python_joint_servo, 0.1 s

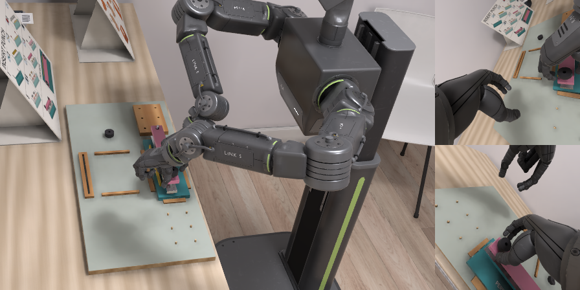R joints 105 2 -116 105 57 -64 102, 462 103 106, 0 0 -100, 97 25 0, 36, tips 13 15 104, 20 64 106, 5 64 105, -8 34 55, -18 33 49. L joints 116 56 -123 107 96 -39 8, 537 200 173, 0 0 -100, -76 65 0, 42, tips 12 -12 104, 20 -67 105, 5 -67 105, -9 -34 55, -18 -32 50. Torso joints 689. Base. Camera 827 1305 1208, -29 -73 -62, -96 26 14
right.servo_j([1.829, 0.039, -2.023, 1.829, 1.001, -1.116, 1.778])
right.gripper.move(0.036)
right.move_thumb(0.013, 0.015, 0.104)
right.move_index(0.020, 0.064, 0.106)
right.move_middle(0.005, 0.064, 0.105)
right.move_ring(-0.008, 0.034, 0.055)
right.move_little(-0.018, 0.033, 0.049)
left.servo_j([2.026, 0.981, -2.151, 1.867, 1.668, -0.676, 0.136])
left.gripper.move(0.042)
left.move_thumb(0.012, -0.012, 0.104)
left.move_index(0.020, -0.067, 0.105)
left.move_middle(0.005, -0.067, 0.105)
left.move_ring(-0.009, -0.034, 0.055)
left.move_little(-0.018, -0.032, 0.050)
torso.move(0.689)
base.move(0.000, 0.000, 0.000)

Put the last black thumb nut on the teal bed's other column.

right.servo_j([1.893, 0.073, -1.984, 1.855, 1.074, -1.105, 1.704])
right.gripper.move(0.037)
right.move_little(-0.017, 0.033, 0.049)
left.servo_j([2.027, 0.982, -2.151, 1.868, 1.668, -0.676, 0.137])
left.gripper.move(0.043)
left.move_index(0.020, -0.066, 0.105)
left.move_middle(0.005, -0.066, 0.105)
